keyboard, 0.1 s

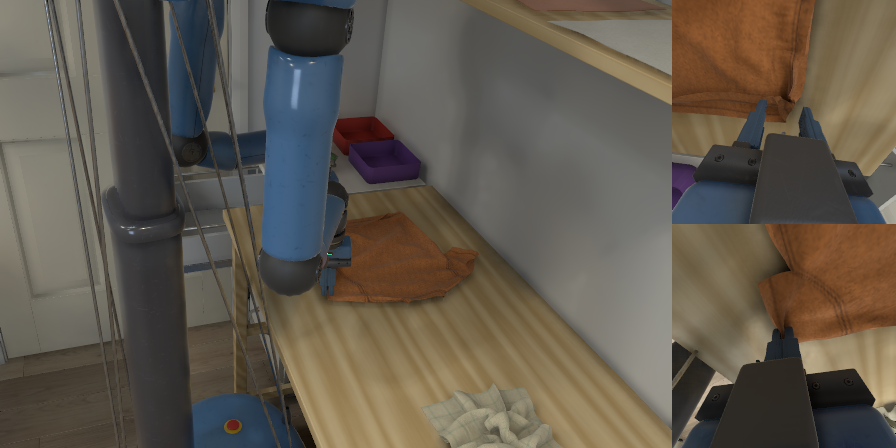R 45 862 1134, 5 100 0, 100 -5 3, 4. L 19 847 1391, 8 100 1, -97 8 -23, 47. Base. Camera 1665, 4 52 85, 100 -7 0

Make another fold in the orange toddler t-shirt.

R> x4 L> f5 x1
